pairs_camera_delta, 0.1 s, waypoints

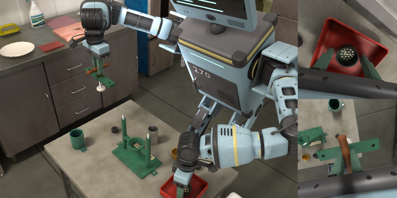R -198 -116 1091, -1 80 61, -68 -45 58, 16. L 124 314 978, 0 81 59, -45 53 -72, 68. Base. Camera 857, 0 -80 -60

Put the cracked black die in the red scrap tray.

R: position x=+0 y=+0 z=+0 rotation rx=+0.2 ry=+0.1 rz=+0.1 grip=-15 | L: position x=+0 y=-7 z=-5 rotation rx=+0.3 ry=-0.3 rz=+0.2 | base forward=+1 left=+0 turn_left=+0.0
